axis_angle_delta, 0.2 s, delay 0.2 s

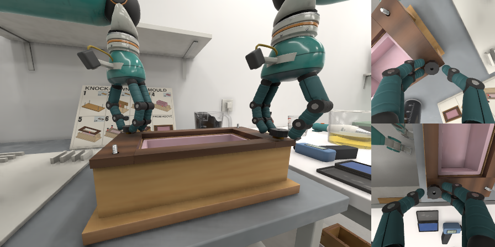R 447 -141 131, 2 1 -100, 92 40 2, 34, tips 0 -26 146, 12 25 146, -12 25 147. L 457 171 131, 0 0 -100, 32 95 0, 34, tips 0 27 145, 12 -25 146, -12 -25 147. Base. Head 7 9. Camera 196 11 174, 98 11 -15, 12 -99 0

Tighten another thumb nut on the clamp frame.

right position: 0.0 -0.1 -0.1; rotation: -0.03 0.02 1.00 17.8; gripper: 3.4; thumb: 0.0 0.1 0.0; index: 0.0 0.0 0.0; middle: 0.0 0.0 0.0
left position: -0.1 0.1 -0.1; rotation: 0.00 0.00 1.00 17.8; gripper: 3.5; thumb: 0.0 -0.1 0.0; index: 0.0 0.1 0.0; middle: 0.0 0.0 0.0
base: 0.0 0.0 0.0
head: -0.1 0.0
